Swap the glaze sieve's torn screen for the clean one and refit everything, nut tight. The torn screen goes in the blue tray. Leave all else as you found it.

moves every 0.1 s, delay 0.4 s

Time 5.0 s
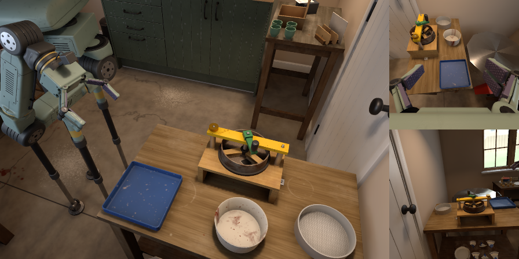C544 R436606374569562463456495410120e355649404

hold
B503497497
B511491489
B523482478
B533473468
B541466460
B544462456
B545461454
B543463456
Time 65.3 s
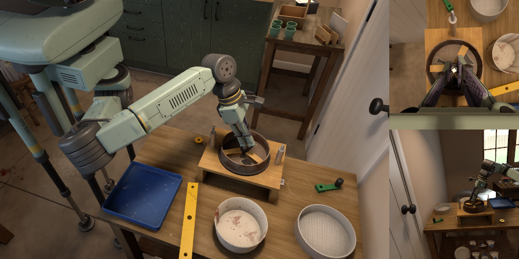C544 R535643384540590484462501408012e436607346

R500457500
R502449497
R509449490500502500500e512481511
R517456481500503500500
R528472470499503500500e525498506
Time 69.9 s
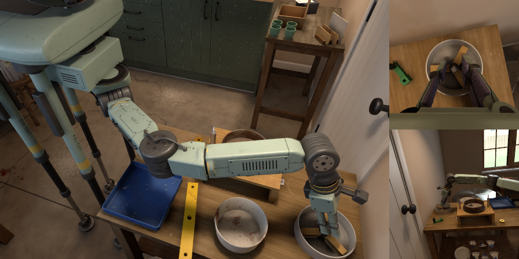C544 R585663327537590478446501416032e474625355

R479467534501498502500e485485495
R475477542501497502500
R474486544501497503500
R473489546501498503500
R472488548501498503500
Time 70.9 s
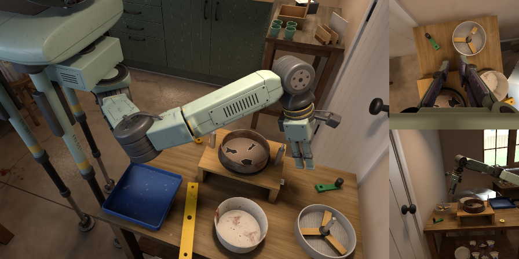C544 R566632359533592481452499412022e464608354

R472493546502498503500
R473501546502498503500
R475514542502497503500
R481531533502497503500e502513494
R488538521502498502500
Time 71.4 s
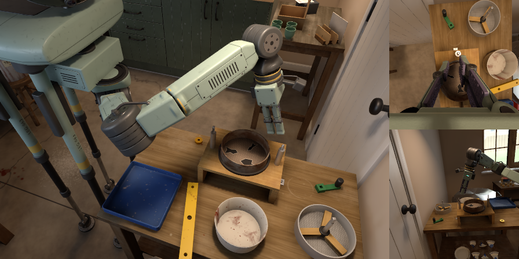C544 R553626382531594485457499410022e458602355

R495533510
R498520503
R499509501
hold
hold
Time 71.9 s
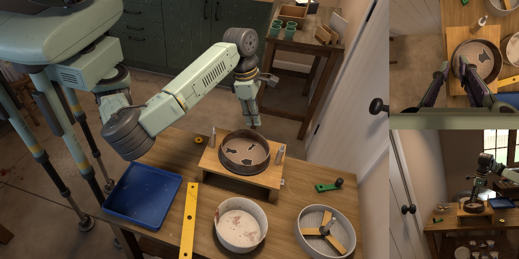C544 R541636400528595488461500408022e458605353

hold
R500512499500499500500
R500525499
R501528499
R500521500
R500511500
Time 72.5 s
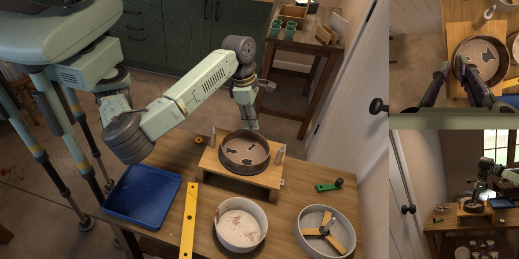C544 R541641401527596488461500408022e458607352

hold
hold
R500500500500500500478
hold
hold
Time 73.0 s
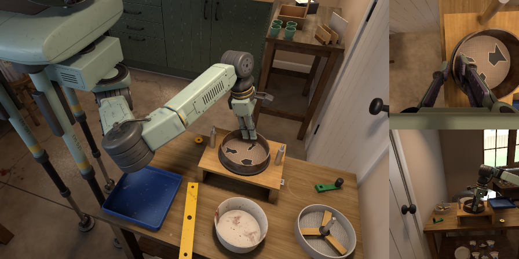C544 R541652401527596489461500408022e457612350

hold
hold
hold
hold
hold
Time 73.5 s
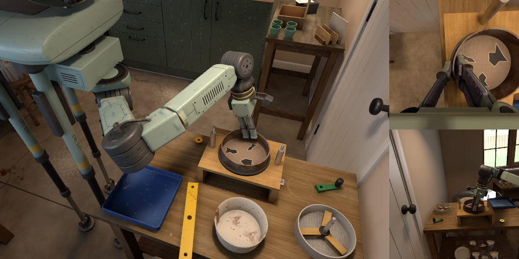C544 R541652401527596489461500408008e457612350

hold
hold
R500487500
R500472500500500500500
R500458500502502498500
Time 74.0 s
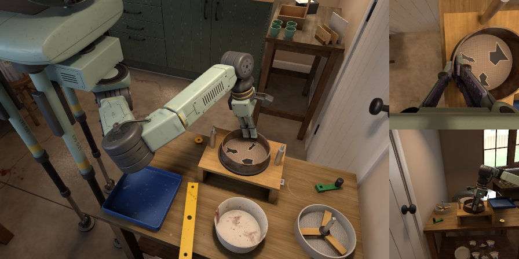C544 R541652401527596489461500408006e457612350

R500448501504506496500
R500444500507509495500e496484506
R500444500509511494500
R496446497509512495500
R490447494507513497500
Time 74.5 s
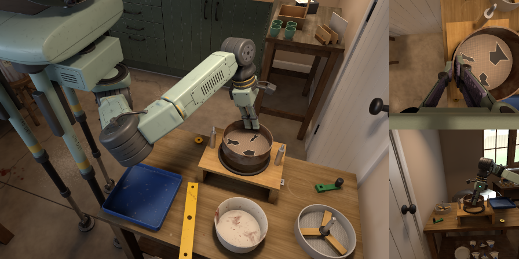C544 R541639401529595491459503409006e457608351

R480451488505514500500
R471460482503514502500
R463473476503514503500
R456484472503514503500
R453495471502514503500e461505489
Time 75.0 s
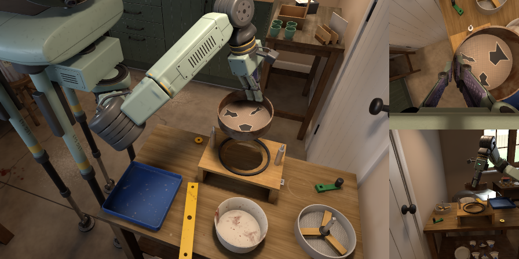C544 R538610399535594497441520422006e453598355

R452502471502514503500
R453505471502514504500
R453506470502514504500
R452506470502514503500
R452507471502514503500e453510501
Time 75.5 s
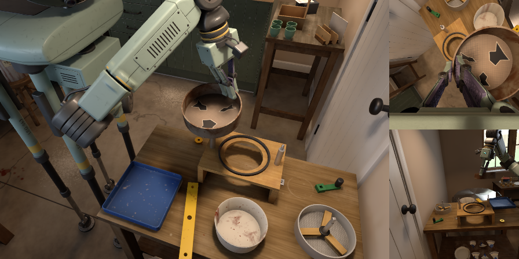C544 R519599387531595495424521439006e436593353

R452511471501514503500e449510505
R455516472501514503500e442503514
R460526475501514503500e441502519
R464535479501514503500e444503523
R473544484501514502500e456510518
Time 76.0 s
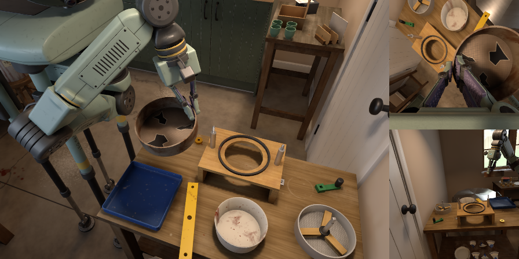C544 R491603370524597491409520464006e412599351

R483549489501514502500
R491553494499515503500
R495554497497515505500
R498552499495514507500
R499549499494514508500e507494498
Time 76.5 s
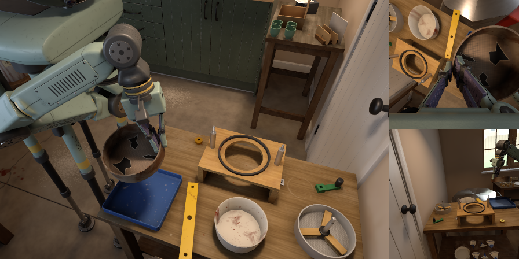C544 R473618360519597488402517487006e383603360

R499549500493513507500e513500492
R499547500493510506500e514501491
R500539500495506504500e512501493
R500526500498503502500e507503495
R500514501
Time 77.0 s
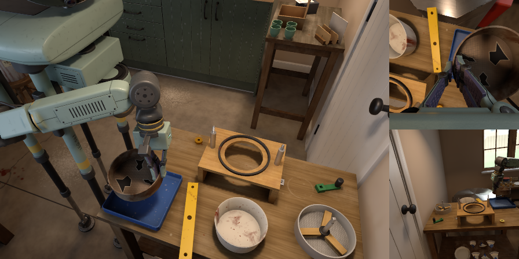C544 R470649358504597477401507515006e379606361

R499504501500500501500
hold
R500499500
R500501500
R500511500
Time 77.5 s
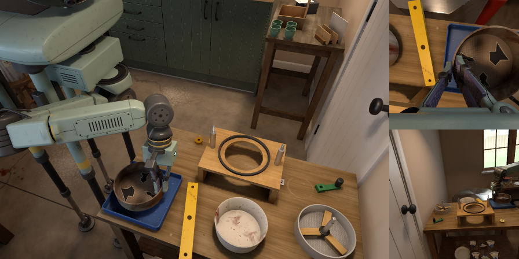C544 R470665358497596471403504523006e384607357

R501521500500501501500
R501521500
R500516500
R500508500
hold
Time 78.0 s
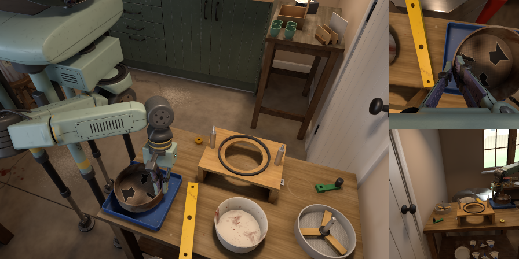C544 R470668358496596471403503523006e384608357

hold
R500501500500500500510
hold
hold
hold
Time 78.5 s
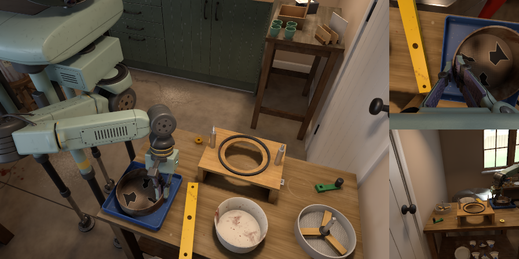C544 R470673358495596471403502524006e385610355

R500493500
R500480500
R502466499500499500500
R507456497500497500500
R519461492500492500506
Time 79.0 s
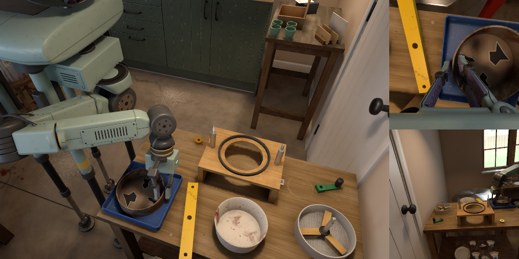C544 R470673358495596471403502523016e385610355

R535477485501487500500
R547490479501484500500
R552498477501482499500
R552502477500481498500e538511483
R553503477499481498500e538513484
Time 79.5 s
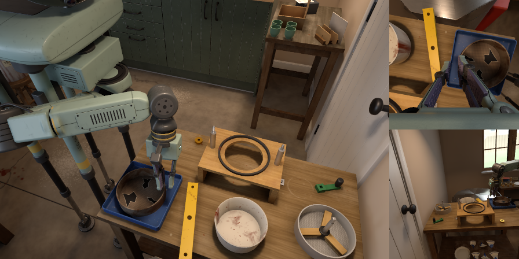C544 R476655355498596471401503515019e387604357

R553502477498482498500e539511487
R553502477498482498500
R553502476498481498500
R552503477497481498500
R553503477497482498500
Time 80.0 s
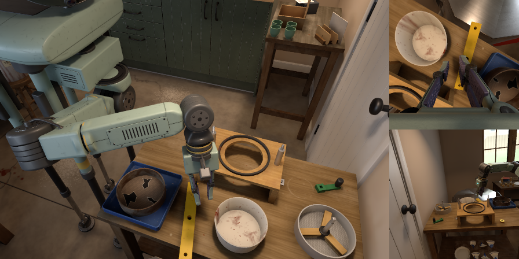C544 R501655344507596473401503486022e407607348

R553502477497482498500
R554502476496481498500
R552503477495482497500
R554502477495482497500
R553502477495482498500
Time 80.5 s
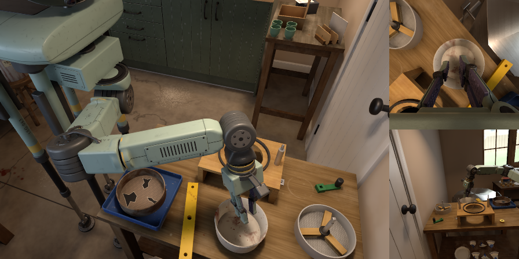C544 R531656331519595475413505451022e428612344

R552503477495483498500
R550504477494484497500
R539508482495488497500
R523515490497493498500
R510515495
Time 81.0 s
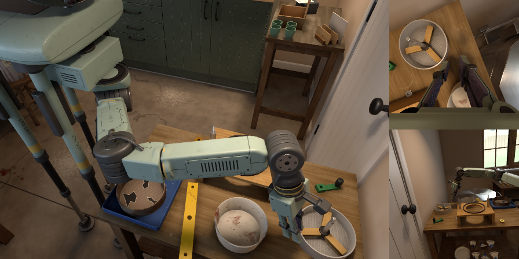C544 R559656319529593477434503425022e451617347

R504509497
hold
hold
hold
R500508500499500500500
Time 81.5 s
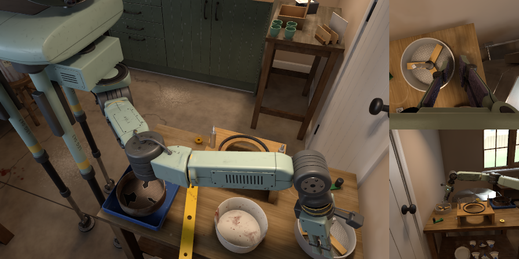C544 R574662313535591478446500416022e467622352

R500517500
R500523500
R500523500
R500519500
R500514500
R499508500
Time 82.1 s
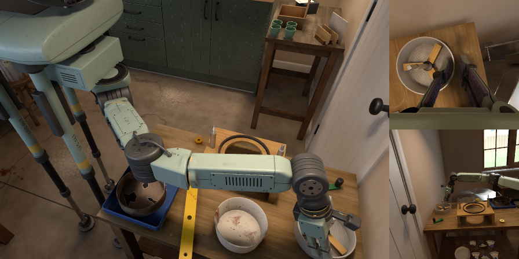C544 R574666313535591477446499416022e466624351

R500503500
hold
R500500500500500500478
hold
hold
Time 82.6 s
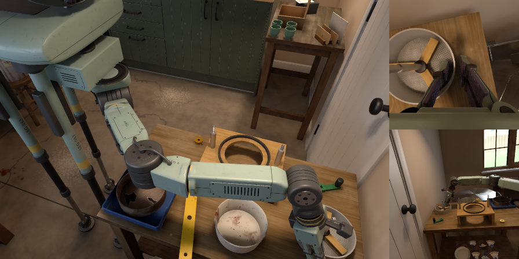C544 R574674313535591477446499416022e465628350

hold
hold
hold
hold
hold
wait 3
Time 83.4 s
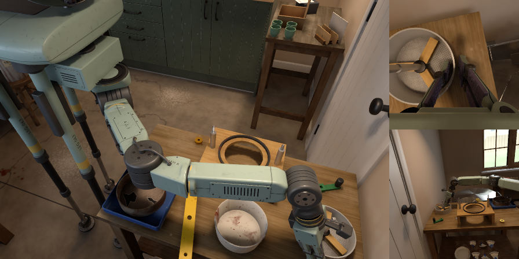C544 R574675313535591477446499416016e465628350

hold
hold
hold
R500487501
R500472501
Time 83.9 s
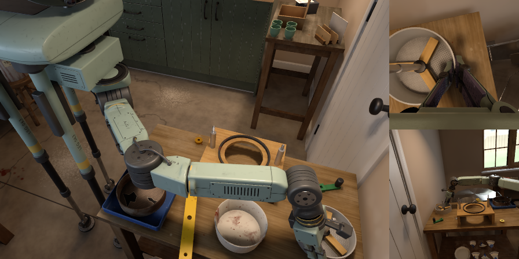C544 R574675312535591476446499416004e465628350

R499456501500499499500
R498448502500498499500
R494446507500498500500
R490446513500498500500
R485450519500498500500
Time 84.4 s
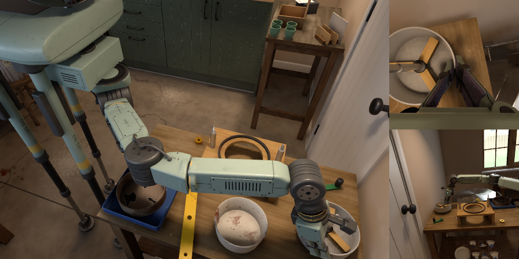C544 R574667313535591476446499416004e466626350

R480455524501498500500
R474463529501498500500
R470469534500497500500e470485494
R468476537
R467481539501498501500
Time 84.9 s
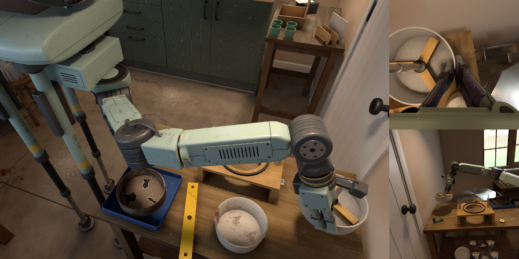C544 R568640319536590477449498414004e463612353

R466483540501497501500e475500493
R465483541e477504493
R466485539501498500500
R465488541501498501500
R465498540501498501500
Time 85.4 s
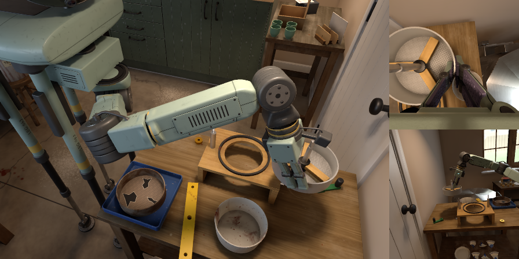C544 R554627336537590477453497412004e447603350

R468511538501498500500
R473528531501497500500
R481541523502497501500
R489550513502498501500
R495551506501498501500
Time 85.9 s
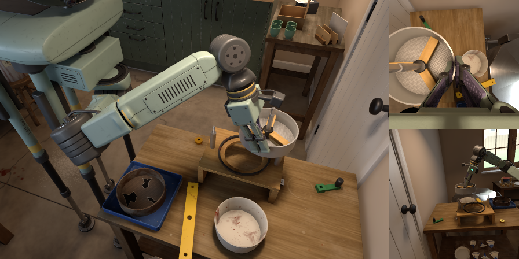C544 R536620358537590478457496410004e434602348

R498540502
R499528501
R500514500
hold
hold
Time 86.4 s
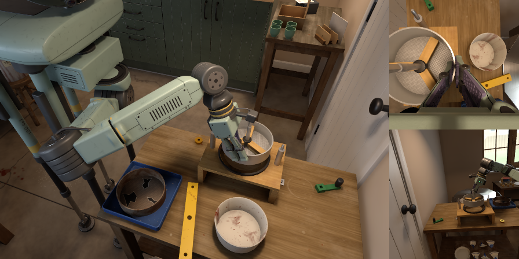C544 R527641368537591480461495408004e425611344

R499499500501500499500
hold
hold
hold
R500500500
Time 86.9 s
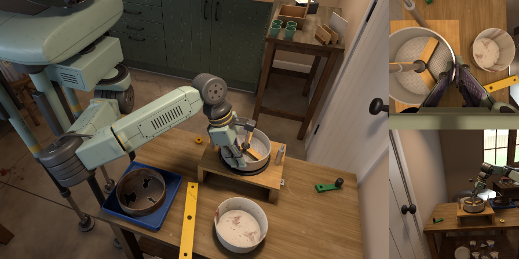C544 R527649368537591480461496408004e424615343

R501502499
R501503500
R500504500
R499504500
R500504500
R500504500
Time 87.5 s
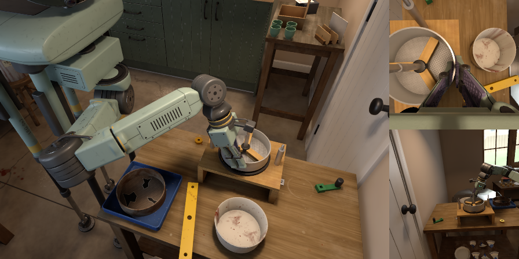C544 R527650368537591480461496408004e424616343

R501504500
R501502500
R500501500
hold
hold
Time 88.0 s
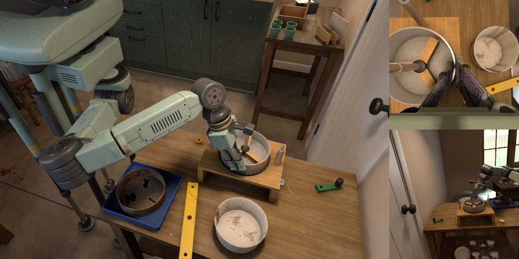C544 R527652368538591481461496408004e423617343

R500501500500500500516
hold
hold
hold
hold
hold
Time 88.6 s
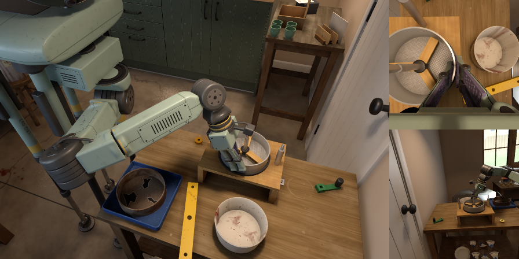C544 R527653368537591480461496408007e424617343

R500494500
R500482500
R500473500501502501500
R499470499502505501500
R494475496503509501530e502490503
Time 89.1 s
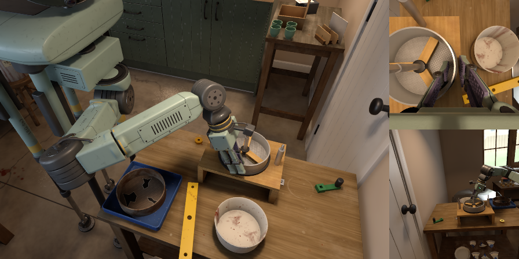C544 R527653368538591481461496408022e424617343

R488485492505513502500e496494502
R485495488506515502500
R484504487506516502500
R482510487506517502500
R483513487505517502500
